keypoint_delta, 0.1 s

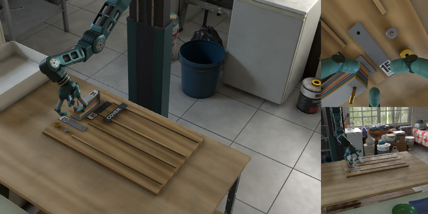R -355 1237 1452, 0 100 1, -98 0 20, 51, tips 0 -34 138, 29 17 138, -30 17 138. Base. Camera 1326, 2 64 77, 100 -3 0

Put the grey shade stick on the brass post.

R500513500506500508494500492t500500499i501500500m500500500 B500500500
